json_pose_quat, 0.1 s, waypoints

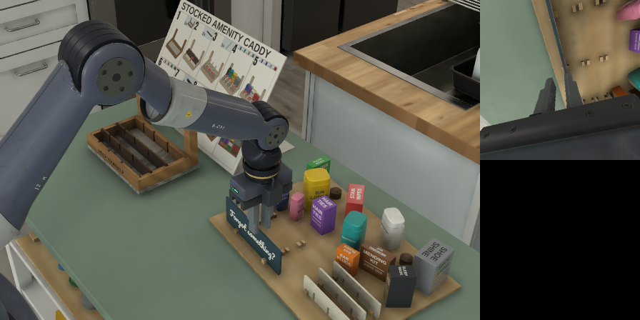R 609 -54 105, 0 1 -100, 100 -8 0, 17. Base. Camera -34 -794 963, 51 63 -59, 78 -62 0
{"arm": {"position": [0.609, -0.054, 0.105], "rotation": [0.003, -0.734, -0.679, -0.001], "gripper": 0.017}, "base": [0.000, 0.000, 0.000]}

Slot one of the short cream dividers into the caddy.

{"arm": {"position": [0.612, -0.089, 0.103], "rotation": [-0.002, -0.707, -0.707, 0.003]}, "base": [0.001, 0.000, -0.001]}
